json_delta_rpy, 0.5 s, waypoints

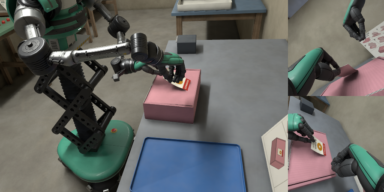R 593 -300 986, 10 14 -99, 58 79 17, 0, tips 15 41 124, 21 51 126, 4 49 125, -12 51 122, -28 53 109. L 547 -173 938, 87 -5 -49, -49 1 -87, 0, tips 15 -41 124, 17 -51 125, 7 -45 63, -10 -42 56, -22 -42 51. Base. Camera 728 -1054 1442, -26 79 -56, 96 24 -10

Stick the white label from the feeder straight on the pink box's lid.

{"right": {"position": {"x": 0.4, "y": -0.3, "z": -0.5}, "thumb": {"thumb_x": 1.1, "thumb_y": 3.4, "thumb_z": -1.0}, "index": {"index_x": -0.2, "index_y": -3.3, "index_z": -1.3}, "middle": {"middle_x": 0.1, "middle_y": -0.1, "middle_z": -0.6}, "ring": {"ring_x": 0.0, "ring_y": -0.1, "ring_z": 0.0}, "little": {"little_x": 0.1, "little_y": 0.0, "little_z": 0.0}}, "left": {"position": {"x": -11.7, "y": 0.9, "z": -18.7}, "thumb": {"thumb_x": 1.9, "thumb_y": -11.7, "thumb_z": -4.1}, "index": {"index_x": 1.8, "index_y": 12.0, "index_z": -5.4}, "ring": {"ring_x": -0.2, "ring_y": -0.3, "ring_z": -0.3}, "little": {"little_x": 0.7, "little_y": 1.0, "little_z": 0.7}}, "base": {"forward": -0.1, "left": 0.4, "turn_left": 0.0}}
